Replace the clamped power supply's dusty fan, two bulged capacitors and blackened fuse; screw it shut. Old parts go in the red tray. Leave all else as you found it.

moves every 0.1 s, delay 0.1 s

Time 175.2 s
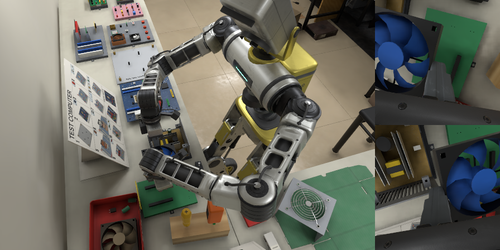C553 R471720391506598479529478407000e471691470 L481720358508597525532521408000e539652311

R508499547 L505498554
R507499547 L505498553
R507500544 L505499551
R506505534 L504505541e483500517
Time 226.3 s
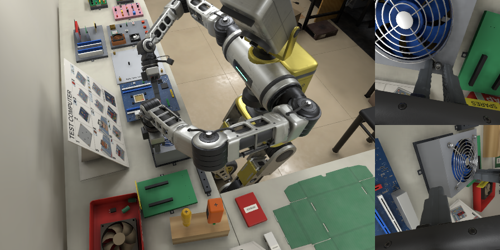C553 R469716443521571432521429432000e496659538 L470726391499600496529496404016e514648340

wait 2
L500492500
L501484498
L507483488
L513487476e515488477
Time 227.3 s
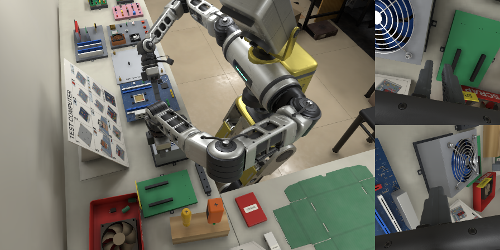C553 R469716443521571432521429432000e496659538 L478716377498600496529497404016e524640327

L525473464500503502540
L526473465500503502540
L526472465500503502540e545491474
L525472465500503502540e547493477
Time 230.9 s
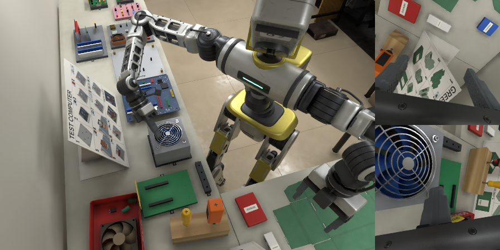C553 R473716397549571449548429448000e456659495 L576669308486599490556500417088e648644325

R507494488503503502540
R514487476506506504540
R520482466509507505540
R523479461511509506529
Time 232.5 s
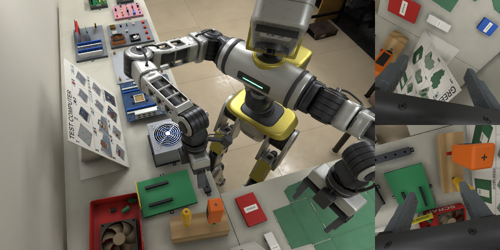C553 R508687340506599485526484405066e465638408 L576669308486599490556500417088e648644325

R525500464510508502500
R519501472507506502500
R510501484503503501500
hold
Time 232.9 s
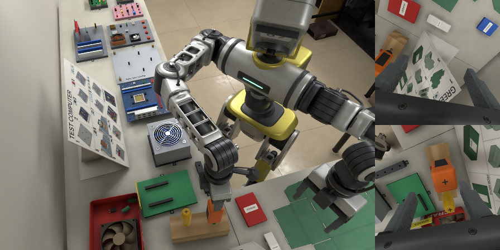C553 R520686325500600500514499401066e489638390 L576669308486599490556500417088e648644325

hold
R499500500
R500502499
R499511498500499500500
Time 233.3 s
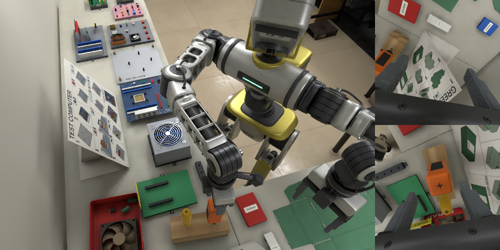C553 R520686323500600500513500401066e491638389 L576669308486599490556500417088e648644325

R498522498
R498534498500499500500
R499540499500499500500
R500539500
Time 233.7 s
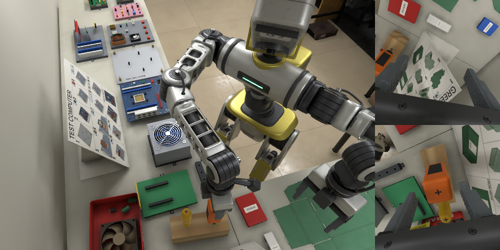C553 R520695322500600500514500401066e491642388 L576669308486599491556500417088e648644325

R500534500
R500526500
R500518500
R500509500
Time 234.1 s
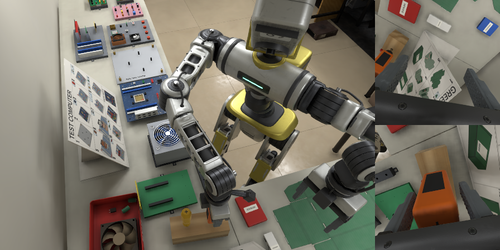C553 R520710322500600500515500401066e490650388 L576669308486599491556500417088e648644325

hold
hold
R500500500500500500460
R500500500500500500460
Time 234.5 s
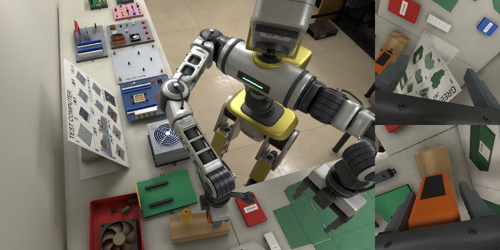C553 R520712322500600500515500401066e490651388 L576669308486599491556500417088e648644325

R500500500500500500460
R500499499499500500490
R500499499499500500490
R500499499500500500490
hold
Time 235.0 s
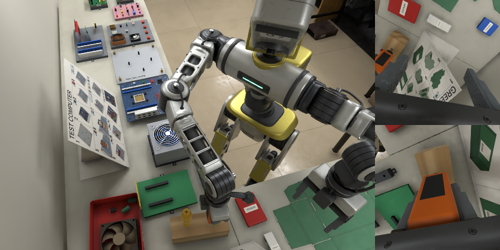C553 R520712323500600500515500401042e490651388 L576669308486599491556500417088e648644325

hold
hold
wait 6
R500486499
R500471499
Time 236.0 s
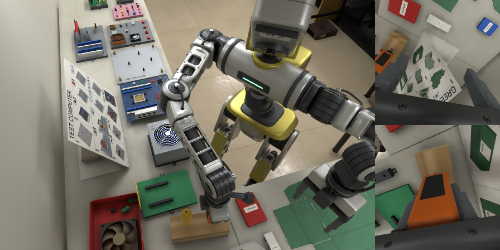C553 R520712322500600501515501401042e490651387 L576669308486599491556500417088e648644325

R500456500
R500448500
R500450500
R500459500
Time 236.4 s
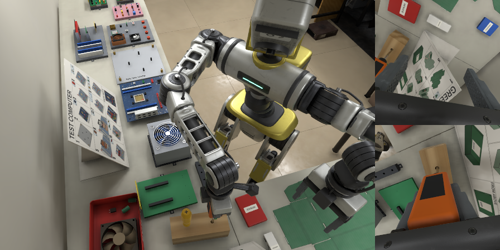C553 R519696322500600500515501401042e491643388 L576669308486599491556500417088e648644325

R500469500
R500478500
R501489500
hold
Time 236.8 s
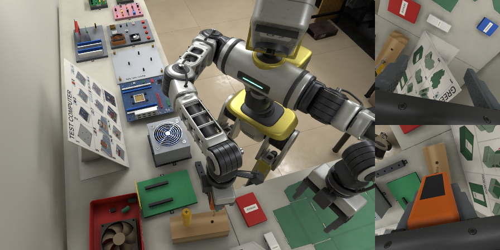C553 R519682322500600500515500401042e494636389 L576669308486599491556500417088e648644325

hold
R499499500
B500500499
B500500490
B500500474
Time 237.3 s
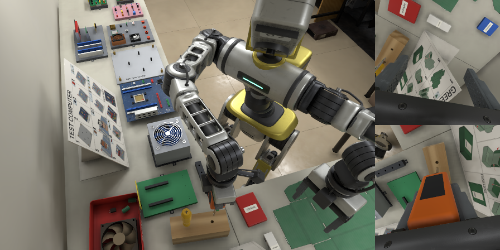C553 R519681322500600500515500401042e494636389 L576669308486599491556500417088e648644325

R499499501 L498500500 B500500457
R498499501 B500500444
B500500437
B500500436
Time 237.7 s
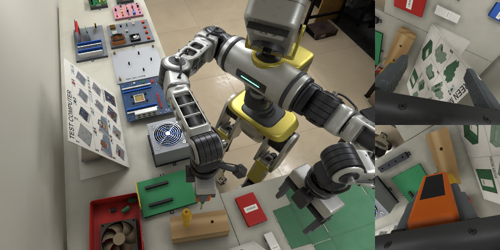C553 R507681329500600500503500400042e489636398 L561669308485599492546500411088e635644316

B500500441
B500500452
B500500468
B500500486
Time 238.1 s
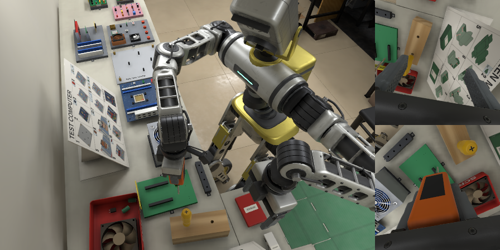C553 R490681341500600500486500401042e485636413 L540669312484599495530500405088e614644306

R502499499 L502500500
hold
hold
hold
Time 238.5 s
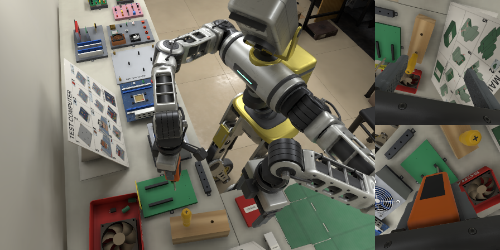C553 R489681343500600500483500401042e485636414 L538669312484599495528500404088e612644305

R500499515
R501500531
R500500544
R501499551
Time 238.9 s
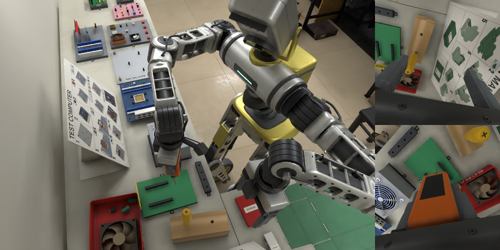C553 R489681349499600500483500401042e479635420 L538669312484599496528500404088e612644305

R501499554
R501500555
R501500554501501499500
R501500554
